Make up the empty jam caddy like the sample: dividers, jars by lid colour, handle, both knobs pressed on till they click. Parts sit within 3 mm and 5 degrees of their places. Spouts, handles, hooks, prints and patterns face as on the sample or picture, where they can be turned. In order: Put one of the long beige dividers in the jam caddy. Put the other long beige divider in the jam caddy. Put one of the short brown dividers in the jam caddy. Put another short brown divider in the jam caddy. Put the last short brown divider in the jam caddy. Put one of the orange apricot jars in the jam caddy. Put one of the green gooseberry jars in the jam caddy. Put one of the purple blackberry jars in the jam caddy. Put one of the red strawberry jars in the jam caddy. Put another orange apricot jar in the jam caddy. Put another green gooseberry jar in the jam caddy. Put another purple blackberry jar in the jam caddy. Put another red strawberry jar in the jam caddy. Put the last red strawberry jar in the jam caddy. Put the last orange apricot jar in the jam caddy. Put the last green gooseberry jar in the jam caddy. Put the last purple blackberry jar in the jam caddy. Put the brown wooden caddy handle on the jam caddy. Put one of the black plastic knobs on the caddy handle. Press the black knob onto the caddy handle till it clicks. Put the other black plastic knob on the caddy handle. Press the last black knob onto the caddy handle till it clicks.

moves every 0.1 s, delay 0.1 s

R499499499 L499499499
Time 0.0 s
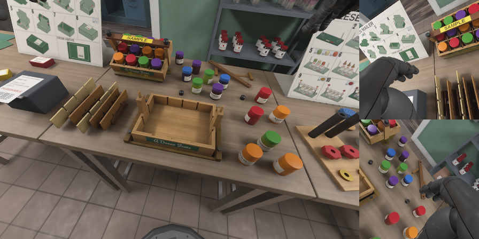C550 R565516306500600500478500598096t515488623i521606624m504606625r487607622l472604602e624503236 L441515319500600500522500402096t515512623i521394624m504394625r487393622l472396602e397505247 E487533

R500497498 L500497498
R500493497e500494497 L500493497e501500503
R500487496501500500500e500487495 L500487496501500500500e501497505
R500482496e500479494 L500482496e502492503
R500479497501500500500e500474493 L500479497e503487502
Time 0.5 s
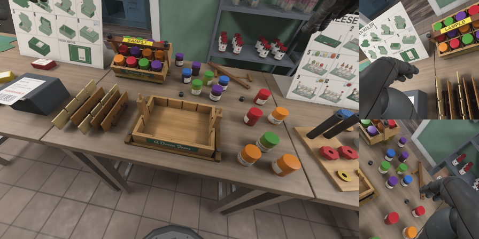C549 R565516307500600500478500598096t515488623i521606624m504606625r487607622l472604602e623502236 L441515320500600500522500402096t515512623i521394624m504394625r487393622l472396602e397507250 E487533

R500476498e499470493 L500476498e505484501
R499473499e498468493 L499473499e506482501
R499471499e497467494 L499471499501500500500e507480501
R499473499e497468494 L499472499e507480499
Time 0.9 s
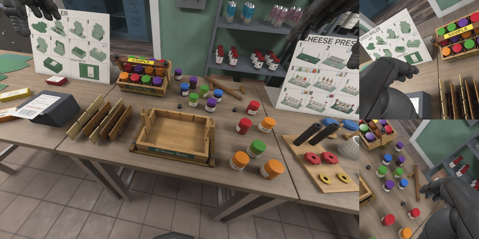C546 R563518314500600501478499597096t515488623i521606624m504606625r487607622l472604602e621503241 L439517326500600501522501402096t515512623i521394624m504394625r487393622l472396602e397513257 E487533

R500477499e499472494 L499478499e505481498
R500479499e500474495 L500480499e505481498
R499478499e499474495 L500479499e505481498
R499478499e499474495 L500478499e505481498
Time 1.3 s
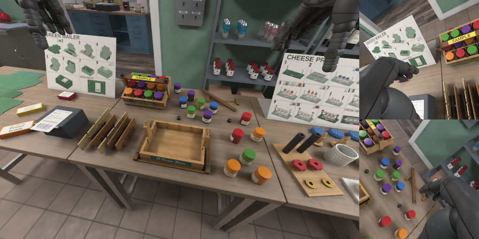C542 R562520322500600501477499597096t515488623i521606624m504606625r487607622l472604602e618501246 L437519334500600501522501403096t515512623i521394624m504394625r487393622l472396602e398516264 E487533

R499478499e499474496 L499478499500500500500e505481498
R499478499e500474496 L499478499e505481498
R499477499e499474496 L499478499e505481499
R499478500e499474496 L499478500e505481499
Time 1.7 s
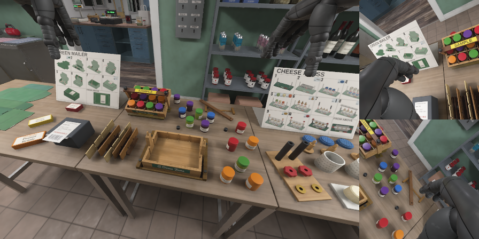C540 R560522327500600501477499597096t515488623i521606624m504606625r487607622l472604602e617503251 L436521339500600501522501403096t515512623i521394624m504394625r487393622l472396602e398519268 E487533

R499479500e499475497 L499480499e504481498
R500480499e500476497 L499480499e504482498
R499478499e499476498 L499479500500500500500e505481499
R499478500e499476498 L499479500e505481500
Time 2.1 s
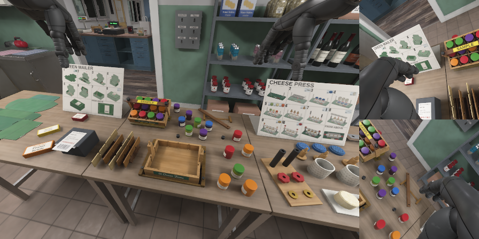C537 R559524333500600501477499597096t515488623i521606624m504606625r487607622l472604602e615503254 L435523344500600501523501403096t515512623i521394624m504394625r487393622l472396602e399522272 E487533

R499478500e499476499 L499479500e505481500
R499478500e499476499 L499479500e504482500
R499477500e499476499 L499478500e505481500
R499478500e499476499 L499479499500500500500e504482501
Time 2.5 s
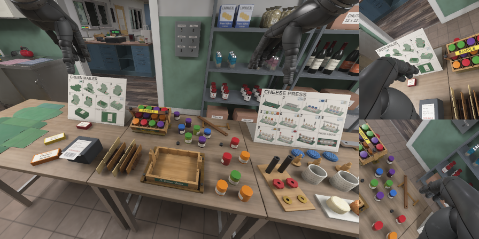C536 R558525338500600501477499597096t515488623i521606624m504606625r487607622l472604602e613501258 L434524349500600501523501403096t515512623i521394624m504394625r487393622l472396602e400524276 E487533

R499480499e499477499 L499480499e503483501
R499480499e499477499 L499480500e504482501
R499479500499500500500e499477500 L499479500e504482501
R499479500e499478501 L499480500e504483502
